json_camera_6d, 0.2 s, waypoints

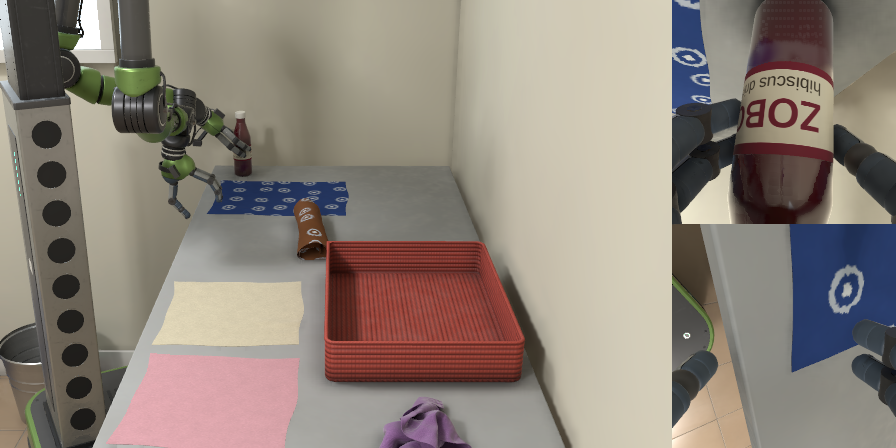R -351 -51 2201, 50 81 32, 87 -46 -18, 82, tips 0 -50 145, 12 49 147, -12 49 147. L -272 -224 2463, 73 58 37, -18 -36 91, 44, tips 0 32 144, 12 -31 146, -12 -27 146. Base. Camera 1587, 0 -93 -37
{"right": {"position": [-0.351, -0.051, 2.201], "rotation": [0.002, -0.365, 0.931, 0.869, -0.461, -0.182], "gripper": 0.082, "thumb": [0.000, -0.050, 0.145], "index": [0.012, 0.049, 0.147], "middle": [-0.012, 0.049, 0.147]}, "left": {"position": [-0.272, -0.224, 2.463], "rotation": [-0.661, 0.733, 0.161, -0.179, -0.362, 0.915], "gripper": 0.044, "thumb": [0.000, 0.032, 0.144], "index": [0.012, -0.031, 0.146], "middle": [-0.012, -0.027, 0.146]}, "base": [0.000, 0.000, 0.000]}

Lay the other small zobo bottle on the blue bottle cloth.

{"right": {"position": [-0.351, -0.052, 2.201], "rotation": [0.002, -0.365, 0.931, 0.869, -0.461, -0.182], "gripper": 0.082, "thumb": [0.000, -0.051, 0.145], "index": [0.012, 0.049, 0.147], "middle": [-0.012, 0.049, 0.147]}, "left": {"position": [-0.269, -0.246, 2.451], "rotation": [-0.661, 0.733, 0.161, -0.179, -0.363, 0.914], "gripper": 0.030, "thumb": [0.000, 0.014, 0.140], "index": [0.012, -0.014, 0.142], "middle": [-0.012, -0.012, 0.142]}, "base": [0.000, 0.000, 0.000]}
